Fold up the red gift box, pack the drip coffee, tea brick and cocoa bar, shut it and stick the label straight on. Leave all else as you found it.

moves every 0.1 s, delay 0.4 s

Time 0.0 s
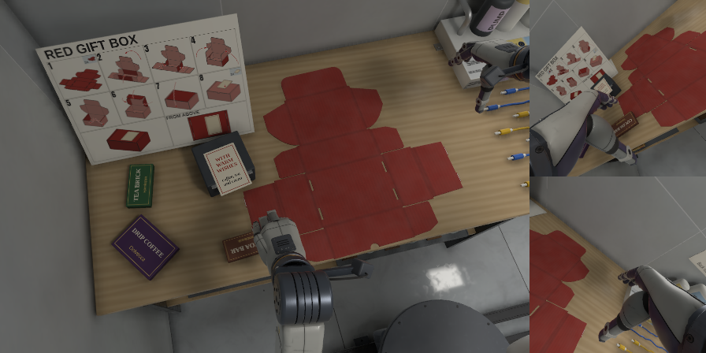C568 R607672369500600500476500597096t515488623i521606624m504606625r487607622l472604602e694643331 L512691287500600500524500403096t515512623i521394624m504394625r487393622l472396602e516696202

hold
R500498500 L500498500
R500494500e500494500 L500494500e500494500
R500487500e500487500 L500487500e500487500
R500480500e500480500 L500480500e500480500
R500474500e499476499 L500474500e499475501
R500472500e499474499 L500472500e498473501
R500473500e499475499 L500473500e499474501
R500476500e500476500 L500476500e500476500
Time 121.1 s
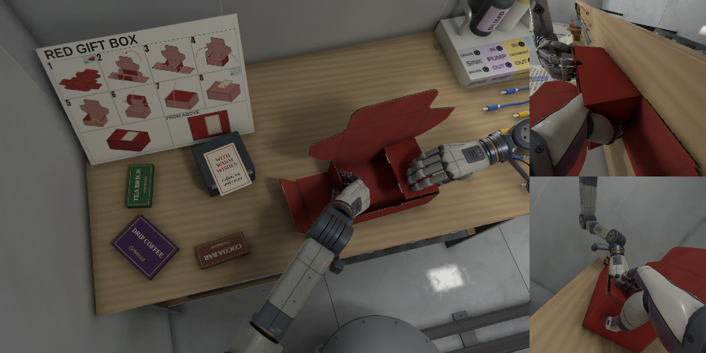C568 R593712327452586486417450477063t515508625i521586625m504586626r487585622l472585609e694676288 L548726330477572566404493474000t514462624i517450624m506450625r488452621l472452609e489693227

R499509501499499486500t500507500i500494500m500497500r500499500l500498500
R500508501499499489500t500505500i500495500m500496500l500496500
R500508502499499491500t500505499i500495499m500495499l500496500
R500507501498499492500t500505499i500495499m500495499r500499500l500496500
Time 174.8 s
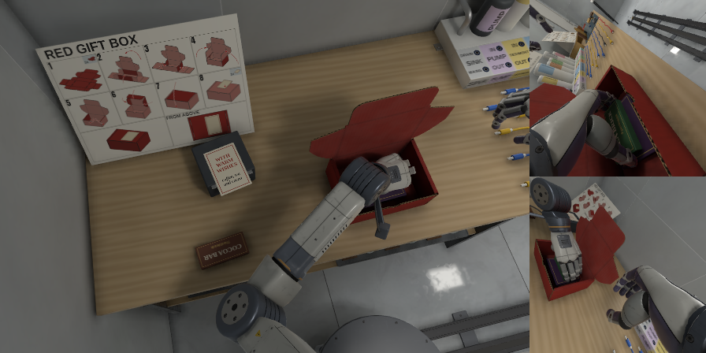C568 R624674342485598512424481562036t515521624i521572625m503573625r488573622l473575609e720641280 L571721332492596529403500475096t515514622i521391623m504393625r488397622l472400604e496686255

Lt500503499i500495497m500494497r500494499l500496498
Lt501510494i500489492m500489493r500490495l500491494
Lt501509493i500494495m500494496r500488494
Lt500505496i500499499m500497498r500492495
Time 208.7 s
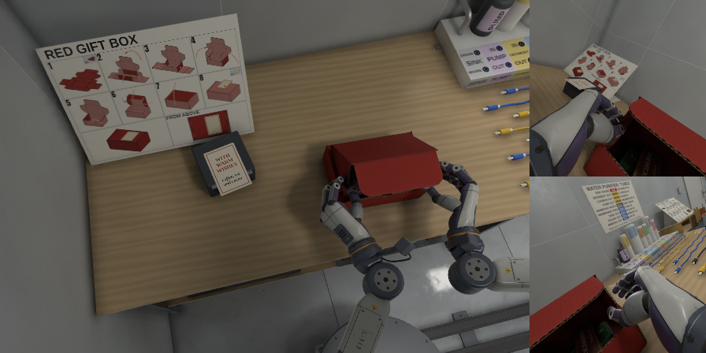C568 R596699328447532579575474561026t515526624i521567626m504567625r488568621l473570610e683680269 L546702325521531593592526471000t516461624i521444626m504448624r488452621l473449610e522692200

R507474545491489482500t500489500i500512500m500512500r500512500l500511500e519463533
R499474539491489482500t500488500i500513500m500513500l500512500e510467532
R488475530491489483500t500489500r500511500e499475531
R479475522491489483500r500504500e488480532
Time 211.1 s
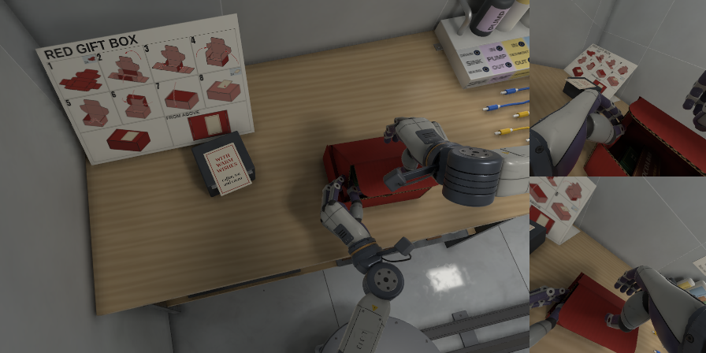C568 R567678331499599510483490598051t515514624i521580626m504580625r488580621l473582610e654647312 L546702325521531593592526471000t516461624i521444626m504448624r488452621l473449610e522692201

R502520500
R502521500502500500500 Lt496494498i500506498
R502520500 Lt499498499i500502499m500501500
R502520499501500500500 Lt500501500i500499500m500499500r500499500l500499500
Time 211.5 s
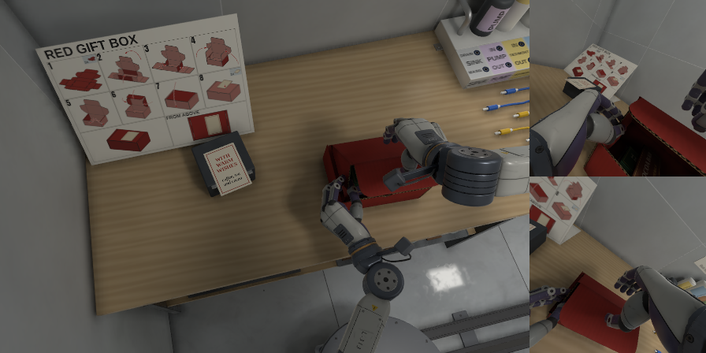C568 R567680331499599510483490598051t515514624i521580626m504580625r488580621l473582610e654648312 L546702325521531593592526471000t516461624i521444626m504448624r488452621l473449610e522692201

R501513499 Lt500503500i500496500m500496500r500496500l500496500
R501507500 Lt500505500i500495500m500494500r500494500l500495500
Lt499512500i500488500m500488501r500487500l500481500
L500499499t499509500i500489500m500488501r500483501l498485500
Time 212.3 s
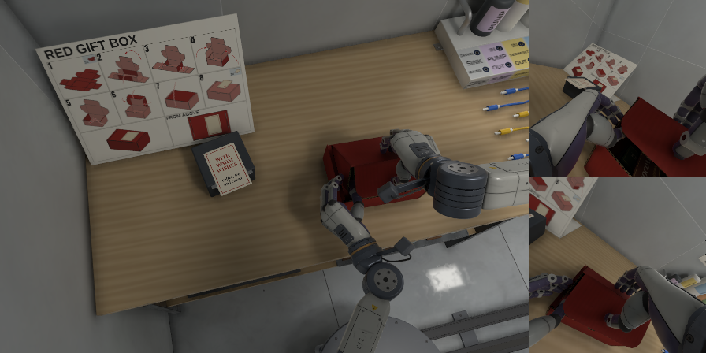C568 R568689331499599512483488598051t515514624i521580626m504580625r488580621l473582610e656652309 L546702325521531593592526470022t515472624i521433626m504437625r488440621l472434610e522692200

Rt499499500 L471483470499500507500
R500501500501500501500t499501500i500499500r500496500l500497500e501498502 L460482480498499514500e464483480
R500503500506500501500t500506500i500497500m500499500r500494500l500495500 L451481489497499519500e459481488
R500504500511500502500t500509499i500496499m500498499 L449482493496499520500t500502500i500498500m500498500r500498500l500498500e458480492
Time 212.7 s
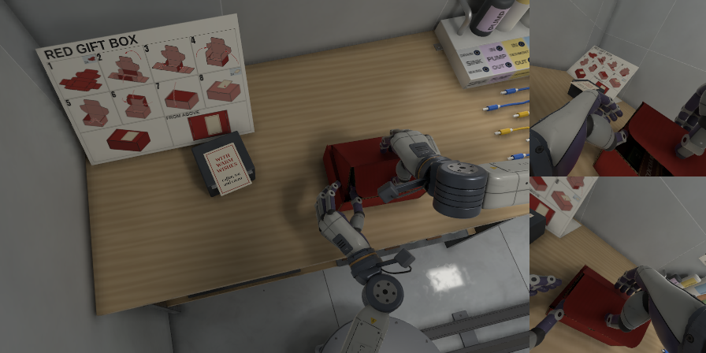C568 R568689331499599512483488598051t516514624i521580626m504580625r488580621l473582610e656652309 L543699316521532592592526470026t515474624i521432626m504433625r487433621l473430609e518689192

R500506499515500503500 L452484495496499521500e462479493
R500506499516500503500t500508499i500497499m500498500r500498500l499498500 L459488496497499520500e468481495
R500507499515500503500i500496500m500498501r500498500l499498500 L471492498497499520500e478486498
R500507499515500503500r500499500 L483496499497499520500e486491500
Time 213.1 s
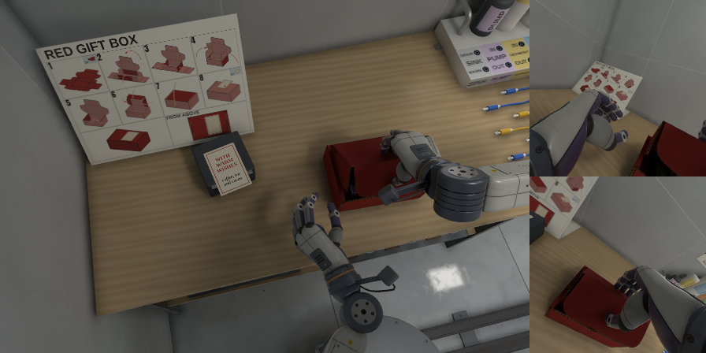C568 R568689331498598518483482597048t515516624i521578626m504579625r488575621l473578610e656652309 L526692310513538591585544470026t515474624i521433626m504432625r488432621l473430609e504682186

R500507499515500503500i500496500m500498500r500499500l500498500 L490498500497498520500
R500508499515500503500t500505500i500496500m500498500r500499500l500497500 L492499500497498520500
R501511497516500503500m500498500 L492500500496499520500
R501514495517500503500i500496500m500498500 L492500500496499520500
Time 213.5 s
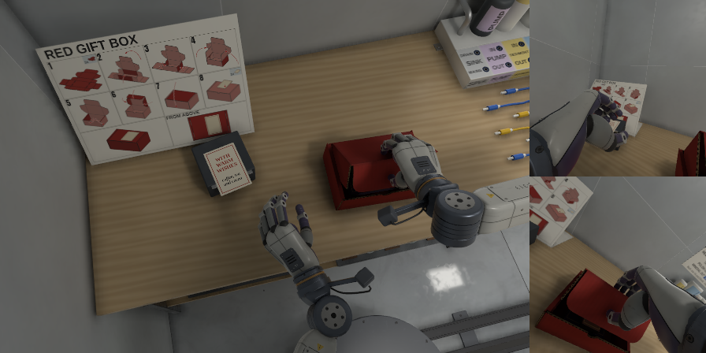C568 R568691331494593536485463592040t515521624i521576625m504577625r488574621l472576610e657654308 L514689309501544590571563468030t515476624i521431626m504431625r487430621l473428609e494676185

R501517493517500502500i500498500 L492500500496499520500
R501519492516500502500t500501500i500499500e494512492 L492500500497499520500
R502519492512500502500m500501500 L492501500497499520500
R502517491507500502500t500499500i500501500m500502500r500501500l500501500 L492501500496499521500
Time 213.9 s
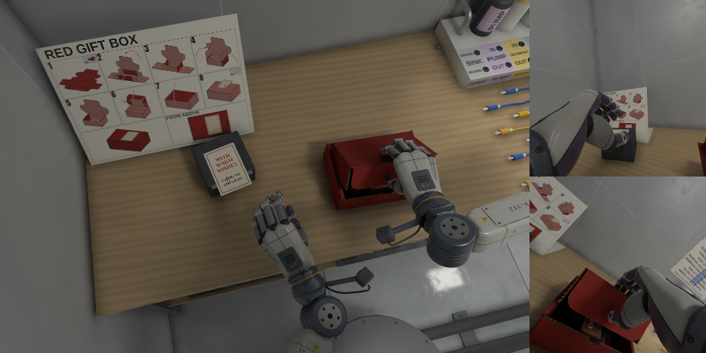C568 R568693330491583554486445582036t515523624i521574625m504575625r488573621l472573610e656658305 L510689309488547588553578466030t515476624i521431626m504431625r487430621l473428609e492675185

R501511495503500501500t500498500i500502500m500502500r500502500l500502500 L492501500496499521500
L493501500496499519500
L495501500498500512500
R500501501l500501500
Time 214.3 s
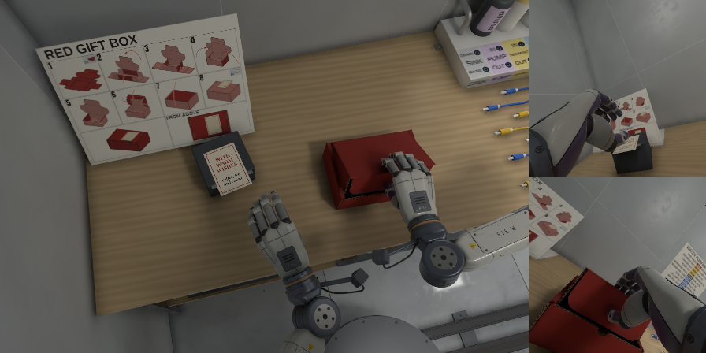C568 R568699327489574567488432572038t515523624i521575626m504576625r488574621l472573610e654662302 L507689308474545586532588463030t515476624i521431626m504431625r487430621l473428609e489673186

L499500501500500501500
hold
Rt500499500i500499500
hold
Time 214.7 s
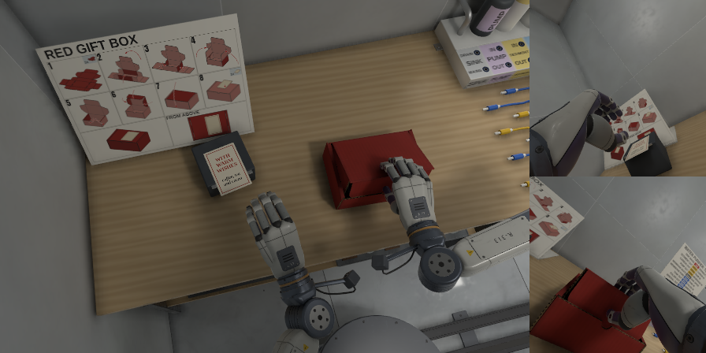C568 R569700326489573567488432572040t515522624i521577626m504577625r488575621l472575610e654663302 L504689308466542584516591461030t515476624i521431626m504431625r487430621l473428609e487672186

R500502500497500499500t500495500i500503499m500504500r500504500l500503500
R501503499491500498500t500494500
R502506497488500498500t500491501i500504500m500504500r500505500l500507500
R502507494490500498500t500495500i500503500
R502510493493501499500t500498500
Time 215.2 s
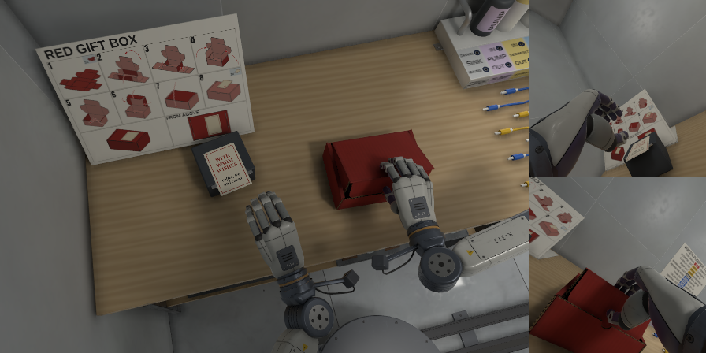C568 R569701326489573567488432572041t515521624i521577626m504577625r488575621l472575610e654663302 L504689308466542584516591461030t515476624i521431626m504431625r487430621l473428609e488672186

R501510493494501499500i499500500e499502499
R501511493495500499500i499498500 Le497498502
R502511493495500499500
R502511494495500499500i500497500m500497499
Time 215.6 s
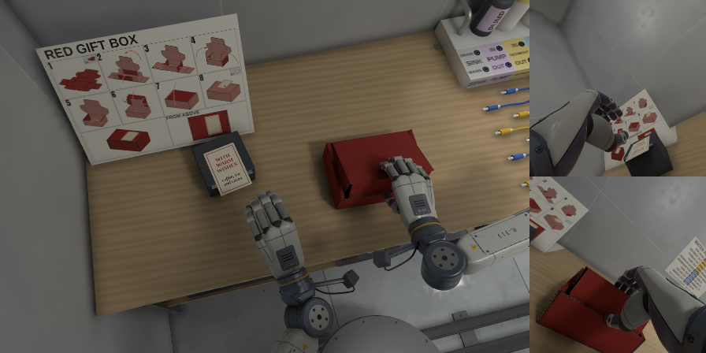C568 R569703325491581558486441580055t515513624i522583625m504583625r488581621l472582610e656664301 L504689308466542584516591461030t515476624i521431626m504431625r487430621l473428609e488672186

R501511494495500500500i500496500m500496499
R501513495
R500516497498500500500i500497501m500496500
R500516499i500497501m500496500
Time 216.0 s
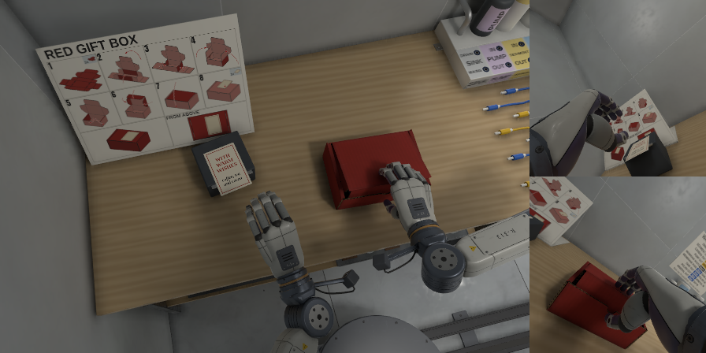C568 R570706323492584554486446583055t515514624i521584625m504584626r488581621l472583610e655664301 L504689308466542584516591461030t515476624i521431626m504431625r487430621l473428609e487672187

hold
R501496500500499500500t500505501i500500499m501500500r500495500l500491500
R503481500499497499500i500500499m500501500e506490509
R505473504498493498500m500501500r500495500l500497499e513481515
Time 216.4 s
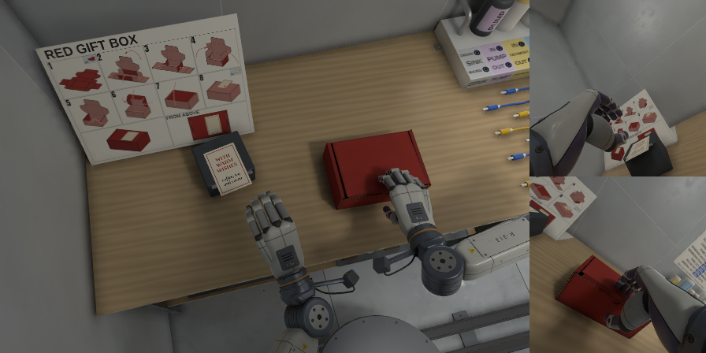C568 R570712321492587550486450585053t515514624i521581626m504582625r488581621l472583610e656666299 L504689308466542584516591461030t515476624i521431626m504431625r487430621l473428609e487672187

R506474508497487497500t500504500i500501500r500495500l500498499
R507484513496482495500t500501499i500499500r500499500l500503500
R508488516495480494500t500505499i500497500m500498500
R508490517495479494500t500503500i500495500m500495500r500498500l500499500e533463515
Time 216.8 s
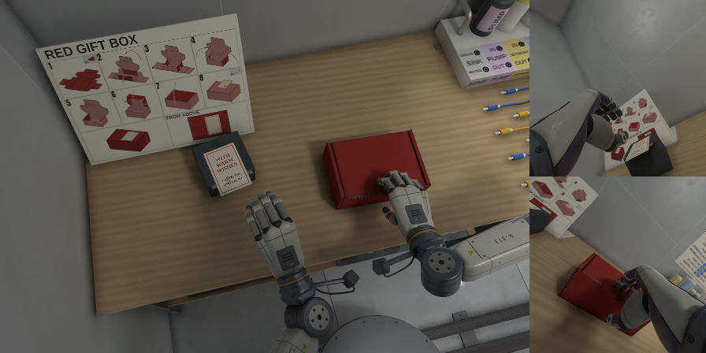C568 R570709320491587549484450585049t515518625i521580625m504582625r488577622l472575610e658663301 L504689308466542584516591461030t515476624i521431626m504431625r487430621l473428609e487672187

R508490518495479495500t500502500i500495500m500489500l500497500
R508490518495479495500i500495500m500495500
R508490518495479495500i500496500m500495500
R508490518495479495500t500502500i500499500m500501500
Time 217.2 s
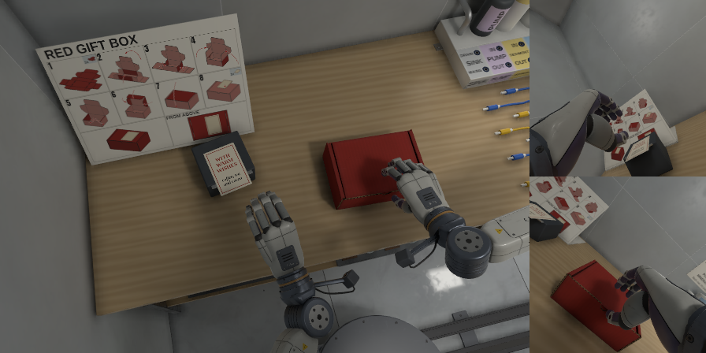C568 R573703325487590542462457582044t515521624i521579625m504582625r488575622l472577609e669652307 L504689308466542584516591461030t515476624i521431626m504431625r487430621l473428609e487672187

R508491518495479495500t500506499i500499500m500499500e520459507
R508491519495479495500t500501500
R508490518495480495500t500504499i500497500m500497500
R508490518495480495500t500499500i501500500m500499500
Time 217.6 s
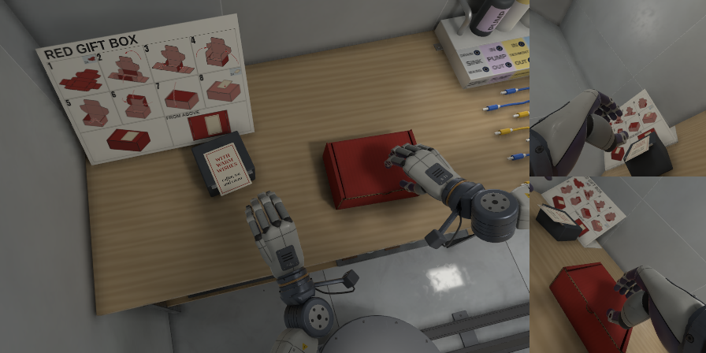C568 R576699331484593532438465570036t515522624i521573625m504574625r488572622l472574609e680638310 L504689308466542584516591461030t515476624i521431626m504431625r487430621l473428609e487672187

R507490518495479495500t500497500i500499500m500498500
R507491518495479495500
R506490518495479494500t500497501
R506490517495481495500
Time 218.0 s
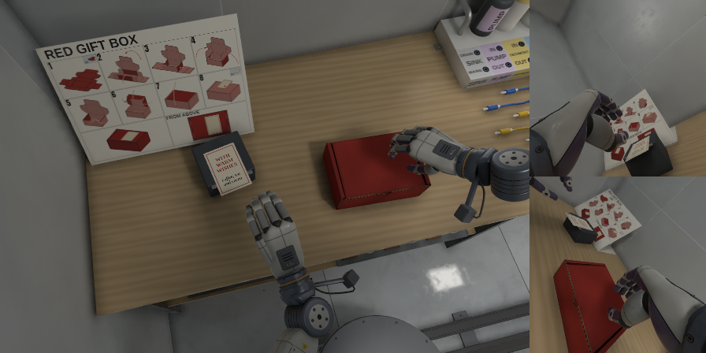C568 R578697337483596523422473556032t515525624i521572625m504573625r488572622l472574609e684626312 L504689308466542584516591461030t515476624i521431626m504431625r487430621l473428609e487672187

R505490516497485496500
R505492513497487497500e465459501
R504494510497488497500e477479500
R506495512496485495500e486493501
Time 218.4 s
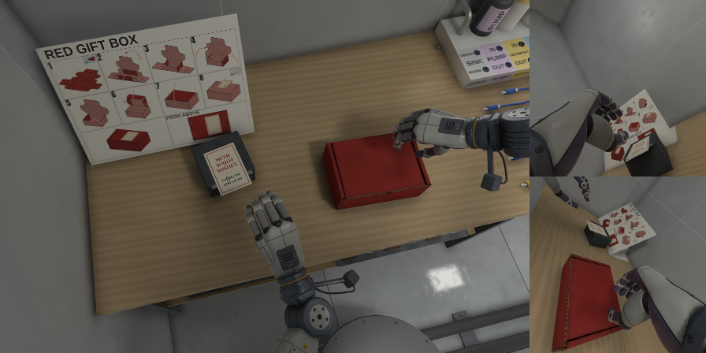C568 R581693343485598511406482531034t515523624i521571625m504571625r488572622l472574609e674598317 L505689309466542584516591461030t515476624i521431626m504431625r487430621l473428609e487672187

R506494514496484495500e488499502
R505496511497487495500e491501502
R503498505
hold
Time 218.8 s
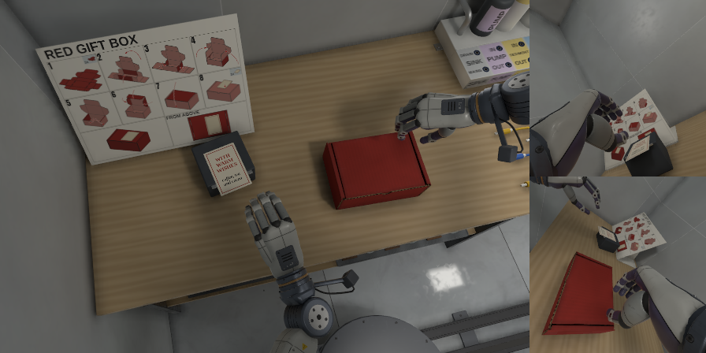C568 R583690348487599505402487514034t515522625i521571625m504571625r488572622l472574609e664588317 L504689308466542584516591461030t515476624i521431626m504431625r487430621l473428609e487672187

hold
hold
Lt500501500i500498500
R499500500 Lt500508502i501490502m500495501r500504499l500501500
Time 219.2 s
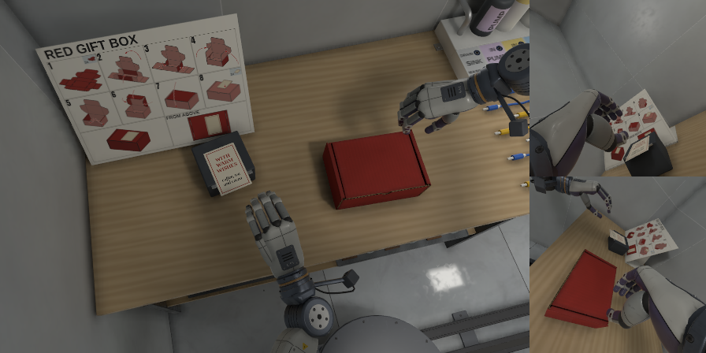C568 R585688351492600501400492501034t515522625i521571625m504571625r488572622l472574609e662588318 L504689309466542584516591461030t515476624i521431626m504431625r487430621l473428609e487672187

Lt500520502i502481502m500483502r501517488l502512497
Lt500530500i502471500m501472502r502530467l506529482
Lt501529497i502473497m502471500r502526455l506531464
Lm502478498r502512461l505519457
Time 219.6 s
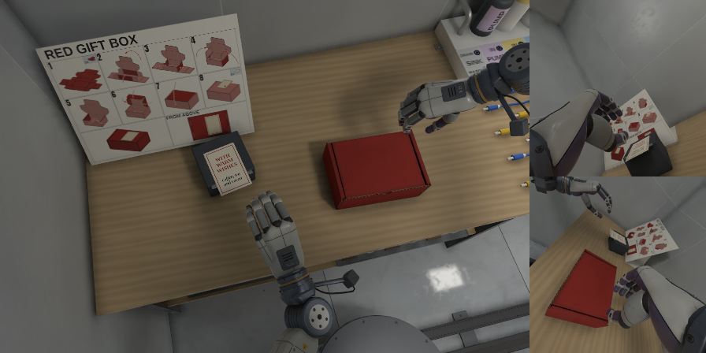C568 R585688351492600501400492501034t515522625i521571625m504571625r488572622l472574609e662588318 L504689308466542584516591461033t515477625i521428626m504430625r487431621l473428609e487672187

Lr500500479l502506471
Lt500503499r500499493l500500485
Lr500500498
L495505500t500490501i500511501m500511500r500500496l500499497
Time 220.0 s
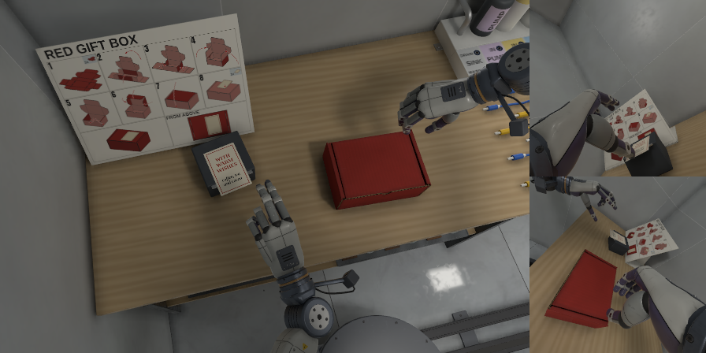C568 R585688351492600501400492501034t515522625i521571625m504571625r488572622l472574609e662588318 L504689308466542584516591461096t515509624i523396625m506398627r490462576l479461575e487672187

L485514502500499500500t500484501i500512501m500512500
L475525505500498500500t500485501i500513500m500511500
L469533508500498500500t500488500i500510500m500511500
L472536511500498500500t499487500i500511500m500512500
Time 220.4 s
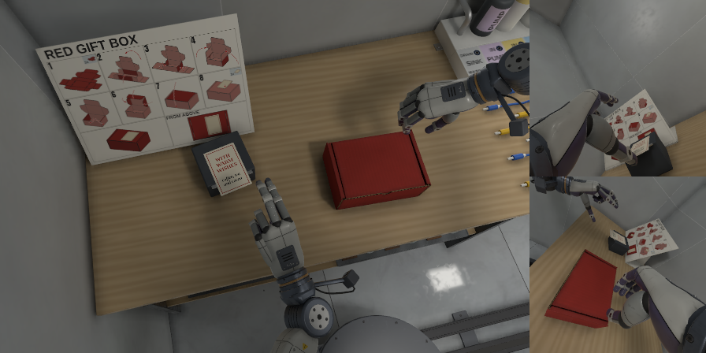C568 R585688351492600501400492501034t515522625i521571625m504571625r488572622l472574609e662588318 L504689308466542584516591461096t515510623i523397625m506395626r490460569l479461560e487671187

L479536514t500486500i500512500m500512500
L487531515t500488500i500511500m500512500
L492525514t500490500i500512500m500512500
L495517510t500492500i500510500m500512500
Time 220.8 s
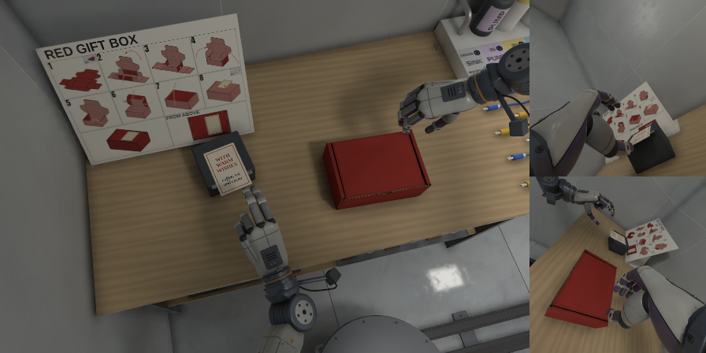C568 R585688351492600501400492501034t515522625i521571625m504571625r488572622l472574609e662588318 L494700311464542583517591461065t515492624i523413626m506412626r490460566l479461560e486672190

L498509505t500498499i500502499m500502499r500500499l500500499
Lt500499500i500503500m500504500r501500500l500501500
L500500500t500499500i500502500m500502500r500500499
Lt500494499i500505499m500505499r500500498l500500499
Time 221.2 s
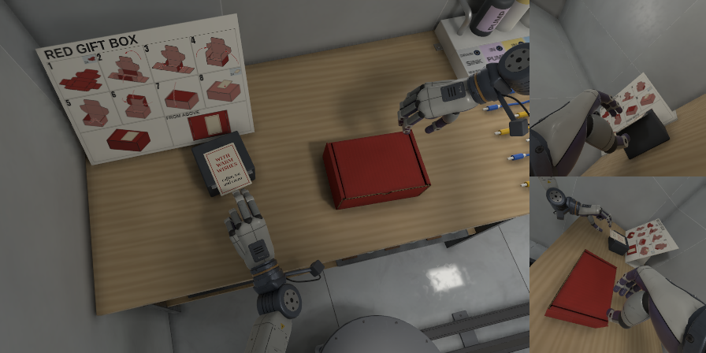C568 R585688351492600501400492501034t515522625i521571625m504571625r488572622l472574609e662588318 L490710316464542583517591462037t515479624i523428626m506427626r490460566l479461560e489676196

L499500501t500499500i500501500m500501500r499500500l500499500
L495500510t500494499i500503500m500503499r500500499l500499499
L490501521t500501500i500499500m500500501r500500501l500500501
L489501525t500501500i500499500
